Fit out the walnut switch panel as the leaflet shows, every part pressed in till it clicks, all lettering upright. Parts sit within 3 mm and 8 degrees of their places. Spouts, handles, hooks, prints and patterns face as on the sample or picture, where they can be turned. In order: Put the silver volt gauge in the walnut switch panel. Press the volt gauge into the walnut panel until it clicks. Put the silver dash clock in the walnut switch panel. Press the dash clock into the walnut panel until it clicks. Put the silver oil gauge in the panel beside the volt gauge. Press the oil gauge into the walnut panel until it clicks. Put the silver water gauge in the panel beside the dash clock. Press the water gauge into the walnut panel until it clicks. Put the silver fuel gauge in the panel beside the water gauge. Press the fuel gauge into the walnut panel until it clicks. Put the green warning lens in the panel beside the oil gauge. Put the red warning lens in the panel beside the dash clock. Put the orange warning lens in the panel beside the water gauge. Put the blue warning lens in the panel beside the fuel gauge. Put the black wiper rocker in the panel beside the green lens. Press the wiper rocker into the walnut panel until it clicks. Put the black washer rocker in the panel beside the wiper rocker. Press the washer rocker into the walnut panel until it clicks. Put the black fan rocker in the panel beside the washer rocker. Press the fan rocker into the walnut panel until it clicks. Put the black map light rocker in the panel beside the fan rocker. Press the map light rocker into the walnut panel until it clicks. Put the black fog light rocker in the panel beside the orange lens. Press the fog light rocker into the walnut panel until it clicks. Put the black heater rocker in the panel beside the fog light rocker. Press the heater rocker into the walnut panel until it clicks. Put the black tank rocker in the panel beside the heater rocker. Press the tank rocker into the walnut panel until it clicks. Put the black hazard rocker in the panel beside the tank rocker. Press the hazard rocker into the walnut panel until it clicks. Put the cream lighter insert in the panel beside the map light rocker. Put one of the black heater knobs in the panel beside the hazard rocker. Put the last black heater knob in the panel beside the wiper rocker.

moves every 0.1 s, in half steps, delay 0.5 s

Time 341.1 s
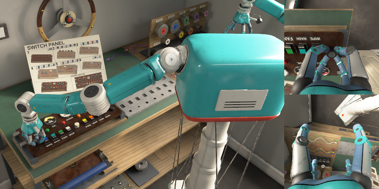C538 R635676610500600500400500491126t500427623i572500623m500572623r428500623e700651600 L398752482500600499493499400021t500518622i517500623m500483622r483500623e468680472

Li479502489m501519490r522502488
Li479502489m501519490r522502488
Li479502489m501519490r522502488
L499500499t500483491i475502486m501522487r525502485
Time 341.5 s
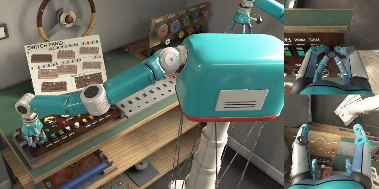C538 R635676610500600500400500491126t500427623i572500623m500572623r428500623e700651600 L398754482500600499493499400021t500517622i517500623m500483622r483500623e468681473

L499506499t500478486i468502478m501529480r532502477
L500514500i467502477m501530479r533502476
L500520500t500478485i467502477r533502476
L499520499i467502477m501530479r532502477
L499528499t500478486i467502477m501530479r532502477
